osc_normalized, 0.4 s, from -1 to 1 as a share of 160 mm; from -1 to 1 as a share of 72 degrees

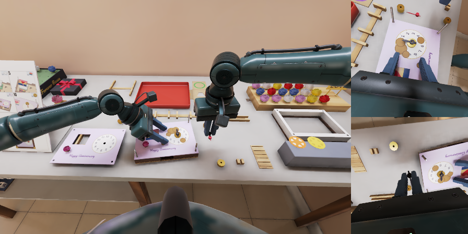R 422 -109 95, 1 0 -100, -12 99 0, 11. L 451 42 44, 8 -65 -76, -99 -12 0, 49. Base. Head 0 44. Camera 110 0 457, 72 0 -69, 0 -100 0

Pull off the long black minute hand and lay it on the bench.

[-0.067, -0.189, -0.362, -0.004, -0.005, -0.007, 0.99, 0.000, 0.000, 0.000, 0.000, 0.000, 0.000, 0.10, 0.000, 0.000, 0.000, 0.000, 0.000]
